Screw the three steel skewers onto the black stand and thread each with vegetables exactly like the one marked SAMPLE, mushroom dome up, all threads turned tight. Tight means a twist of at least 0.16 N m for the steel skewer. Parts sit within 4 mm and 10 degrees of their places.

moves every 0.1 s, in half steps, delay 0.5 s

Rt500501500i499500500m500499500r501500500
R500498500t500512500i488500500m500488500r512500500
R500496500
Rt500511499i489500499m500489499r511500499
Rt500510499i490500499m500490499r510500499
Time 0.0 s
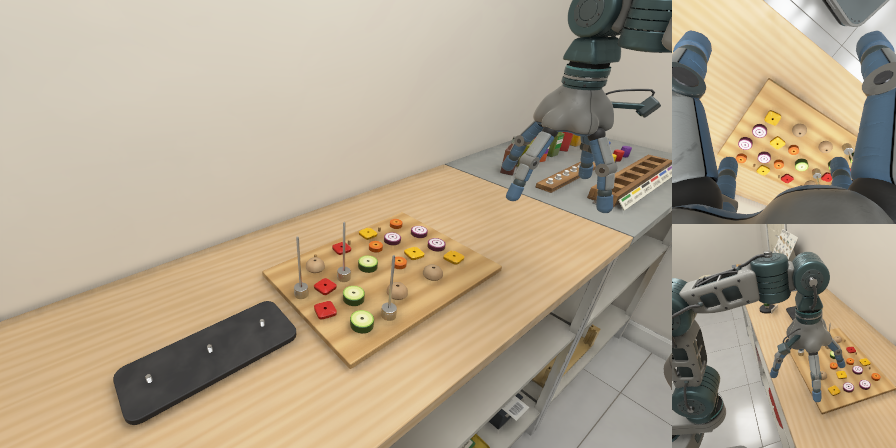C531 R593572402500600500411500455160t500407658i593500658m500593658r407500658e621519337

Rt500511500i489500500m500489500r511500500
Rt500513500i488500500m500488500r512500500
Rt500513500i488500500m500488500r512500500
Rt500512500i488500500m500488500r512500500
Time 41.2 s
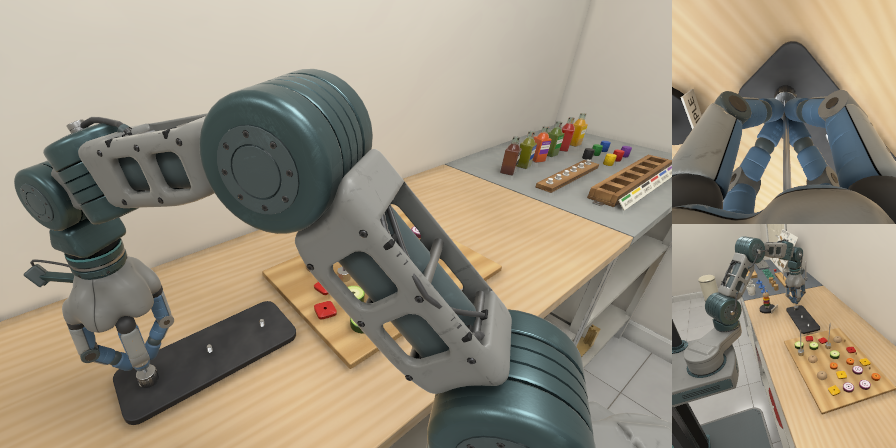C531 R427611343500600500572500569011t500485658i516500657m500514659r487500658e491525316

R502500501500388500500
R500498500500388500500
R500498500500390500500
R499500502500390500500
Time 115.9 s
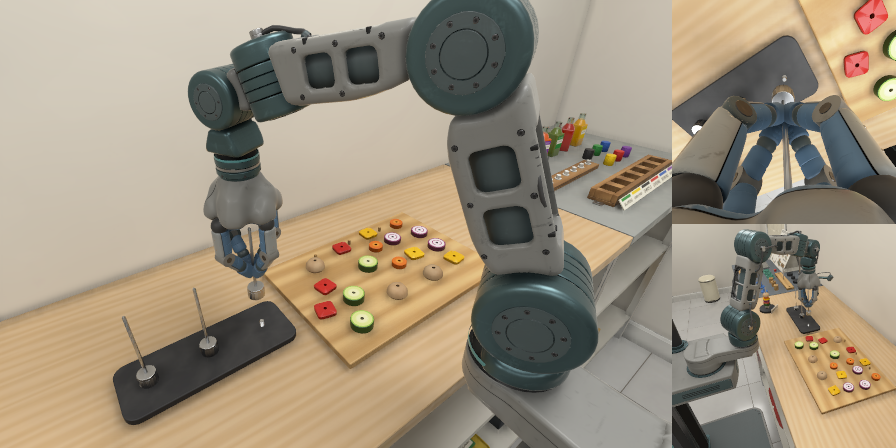C531 R465593372500600500577500436000t500492657i508500657m500509658r491500657e528512340

R502558505
R503552503
R500536500
R501524498
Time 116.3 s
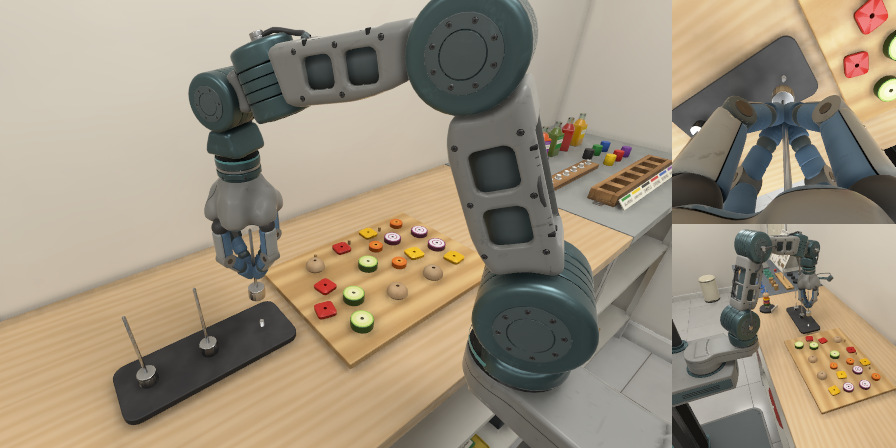C531 R466595372500600500577500436000t500492657i508500657m500509658r491500657e528512340

R500518500
R499514497
R498516493
hold
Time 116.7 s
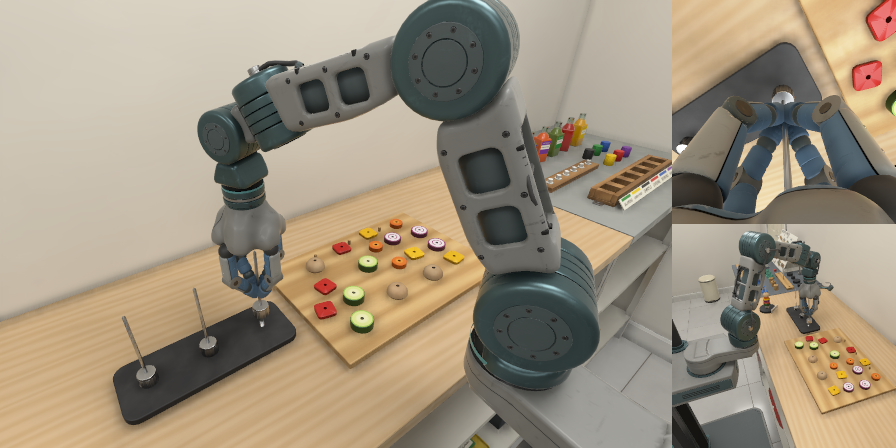C531 R466606373500600500577500436000t500492657i508500657m500509658r491500657e525514342

hold
R501516496
hold
R501514496
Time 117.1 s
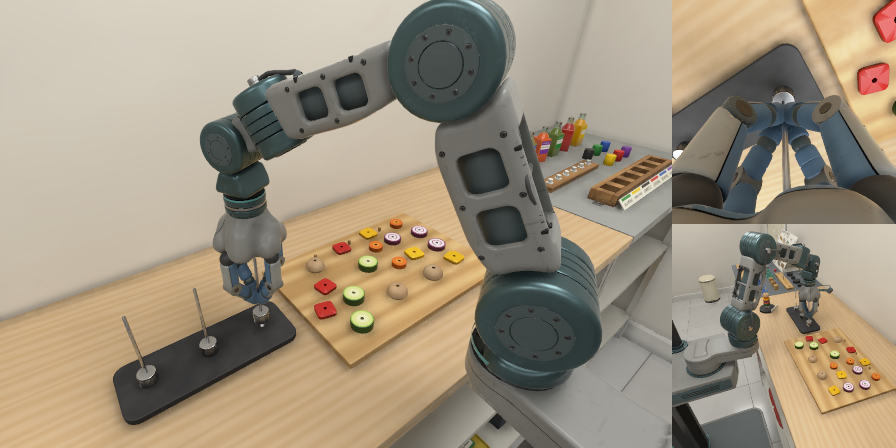C531 R465609372499600501576501436000t500492657i508500657m500509658r491500657e524514342

R501500498
R501482498
R498450499
R500424500
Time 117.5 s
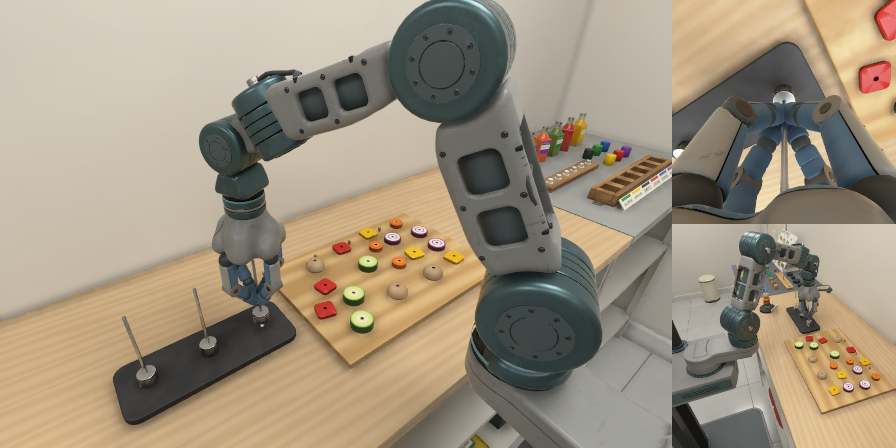C531 R465609372499600501576501436000t500492657i508500657m500509658r491500657e524514342

R500434500
R500456500
R500478500
hold
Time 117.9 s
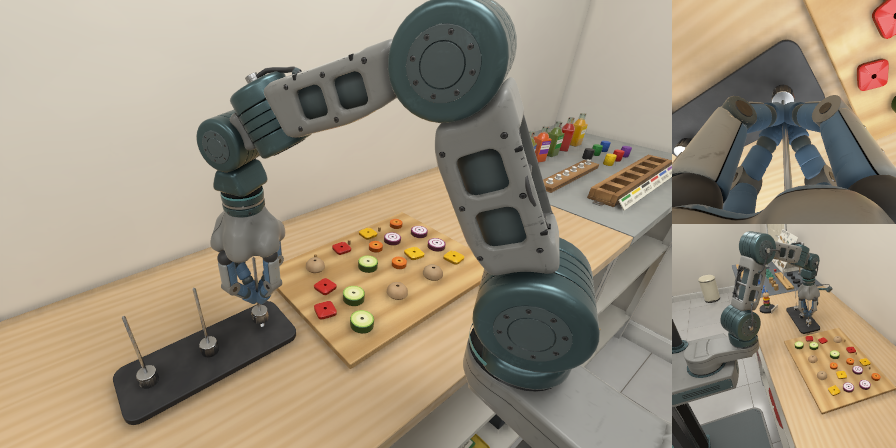C531 R465606372500600500577500436000t500492657i508500657m500509658r491500657e525514342

hold
hold
R500510500
R502524501
